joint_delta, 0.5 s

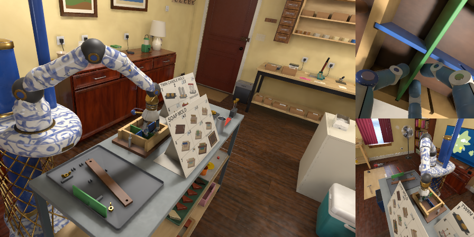R joints -31 49 25 86 -24 51 -29, 416 389 906, -2 -1 -100, -5 100 -1, 18, tips 0 -17 146, 15 9 146, -14 9 147. Torso joints 583. Base. Camera 998 -430 1549, -40 79 -47, 85 51 13

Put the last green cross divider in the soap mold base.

R506472511493513534491501t500499500i500500500m500500500 B500500500
